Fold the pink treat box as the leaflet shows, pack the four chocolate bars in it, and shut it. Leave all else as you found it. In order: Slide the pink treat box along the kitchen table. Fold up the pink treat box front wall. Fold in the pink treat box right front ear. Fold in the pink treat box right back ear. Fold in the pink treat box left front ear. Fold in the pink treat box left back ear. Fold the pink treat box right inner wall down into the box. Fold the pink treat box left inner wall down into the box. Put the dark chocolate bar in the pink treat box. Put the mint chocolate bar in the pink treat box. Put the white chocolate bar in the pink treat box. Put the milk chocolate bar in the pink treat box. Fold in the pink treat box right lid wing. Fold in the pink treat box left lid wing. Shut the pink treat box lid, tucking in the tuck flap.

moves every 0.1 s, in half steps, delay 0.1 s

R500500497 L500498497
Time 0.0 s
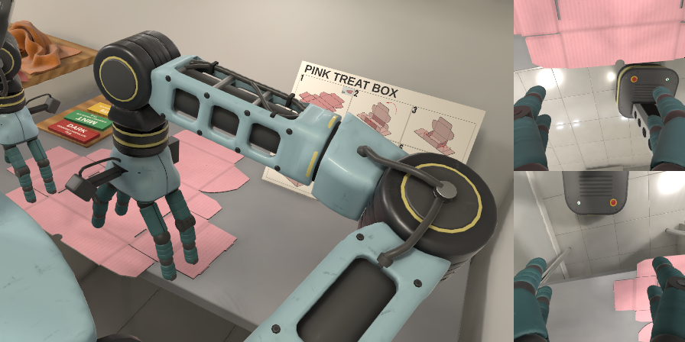C533 R476603360500600500420500560112t519434631i519566631m481566631r481434631e542560324 L409626419500600500580500440111t519566631i519434631m481434631r481566631e347551378

B501505506
B503516519
B505530535
B507540547
B507544551
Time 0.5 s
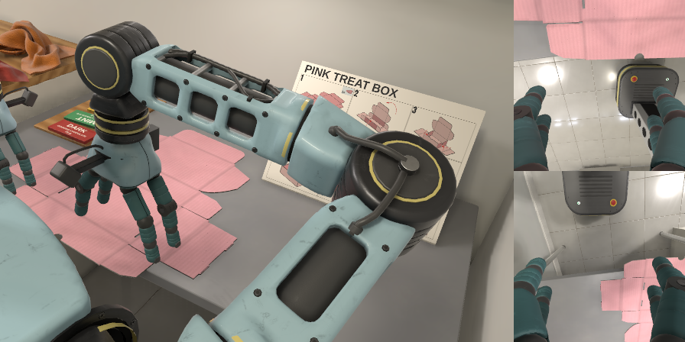C533 R463603372500600500415500552112t519434631i519566631m481566631r481434631e531560343 L391626423500600500585500448111t519566631i519434631m481434631r481566631e332551378

B507539545
B505527532
B502512515
hold
R510498493
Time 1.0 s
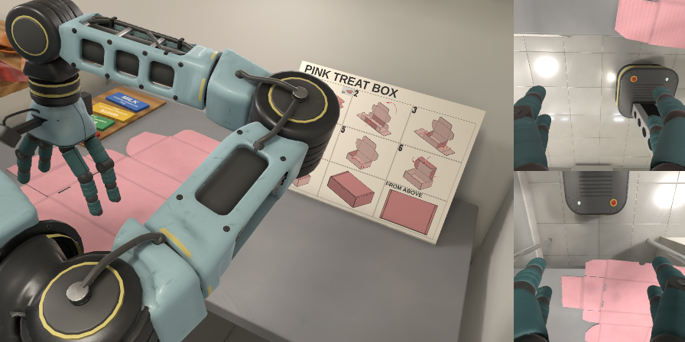C533 R446603383500600500410500543112t519434631i519566631m481566631r481434631e519560360 L369626427500600500590500457111t519566631i519434631m481434631r481566631e316551376

hold
hold
hold
hold
hold
